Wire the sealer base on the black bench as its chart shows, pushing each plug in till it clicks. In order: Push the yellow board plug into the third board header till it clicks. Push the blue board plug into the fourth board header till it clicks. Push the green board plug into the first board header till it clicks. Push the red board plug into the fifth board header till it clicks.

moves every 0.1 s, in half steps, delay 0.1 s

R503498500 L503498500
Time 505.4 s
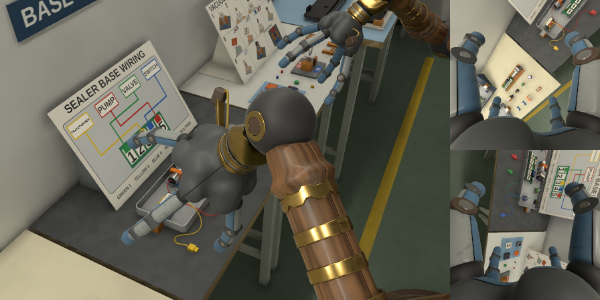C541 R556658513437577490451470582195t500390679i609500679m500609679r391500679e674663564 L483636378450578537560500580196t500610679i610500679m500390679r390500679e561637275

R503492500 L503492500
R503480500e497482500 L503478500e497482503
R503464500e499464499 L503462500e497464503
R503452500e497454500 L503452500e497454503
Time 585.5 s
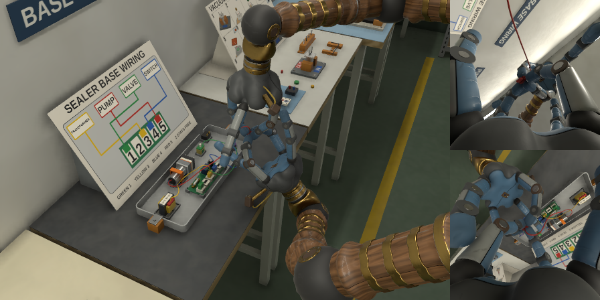C541 R518674468495600502411494545003t500489679i642500659m500511679r354500657e609614522 L517675468441426531453500412011t500516662i615500677m499485662r384500677e546670359

hold
Lt500498499m500503498e510510498
Lt500501500m500501500
Lm500499500e510510498
L503498497t500502500m500499500
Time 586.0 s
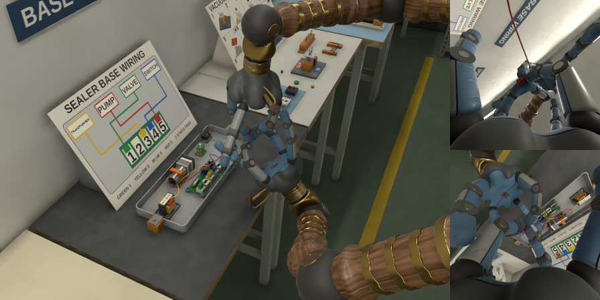C541 R518674468495600502411494545003t500489679i642500659m500511679r354500657e609614522 L517675468441426531453500412013t500517662i615500677m499484663r384500677e547671358

Lt500502499m500498499
Lt500503499i502500499m500497499r498500499
Lt500506500i514500493m500492500r487500493
Li517500491m501494500r483500490
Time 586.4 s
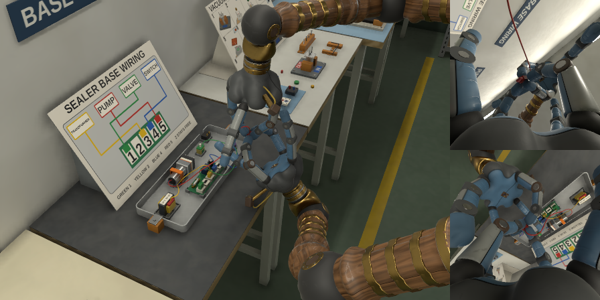C541 R518674468495600502411494545002t500489679i642500659m500511679r354500657e609614522 L517675468441426531453500412019t500520661i616500676m499482662r383500677e548672358

Lt500503501i521500488r480500487
Li518500488r484500489
Li513500490r488500491
Li507500494r492500493
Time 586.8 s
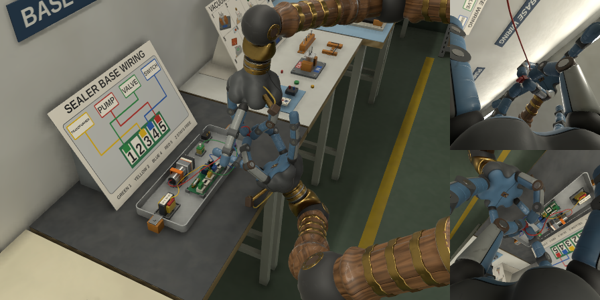C541 R518674468495600502411494545002t500489679i642500659m500511679r354500657e609614522 L517675468441426531453500412028t500524662i640500663m500477662r361500663e548672358

Li503500497r495500496
Li505500496
L508500494r498500499e508508497
L520502488e514516488
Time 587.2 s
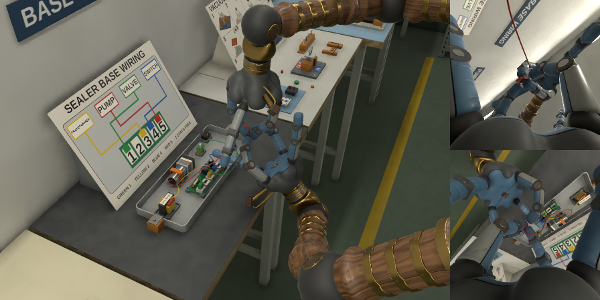C541 R518674468495600502411494545002t500489679i642500659m500511679r354500657e609614522 L518675468441426531453500412028t500524663i644500659m500477662r354500658e548672358

R492500503 L534504480i501500499e522526477
R475502517 L545504471e531534466
R458506529499500499500 L548504465497504497500
R448508536 L540504464489512489500
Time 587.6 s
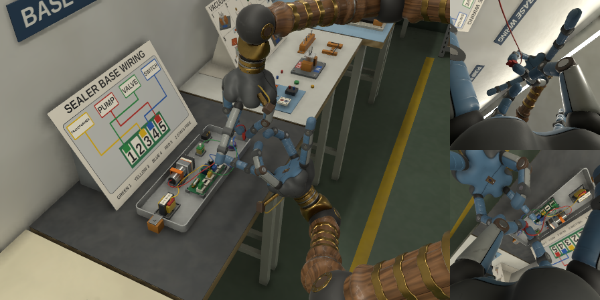C541 R514675471495600502411495545002t500489679i642500659m500511679r354500657e608613521 L526676464440427532453500412028t500524663i646500657m500477662r354500658e552678352

R444510540497502500500e474494481 L535502464481516485500
R443514542e473492479 L533500460479522482500
R443516542499502501500 L532500459476526479500
R450526538499502501500 L532500456473526476500
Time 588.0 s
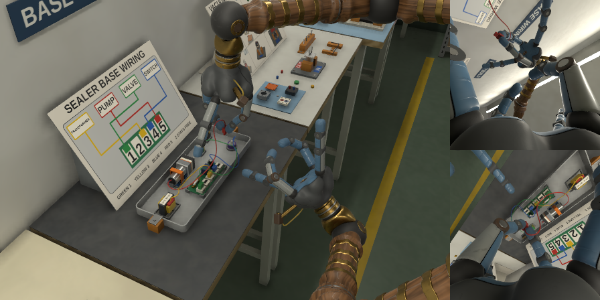C541 R501678480496600500411497546002t500489679i642500659m500511679r354500657e602612517 L533677457437441550441495420028t500524663i646500657m500477662r354500658e549678333

R461546529 L535500453470530474500
R475566520 L537500450467534471500
R487576510501500501500e488530478 L536500449466534469500
R499572501e494530483 L532500450464534468500
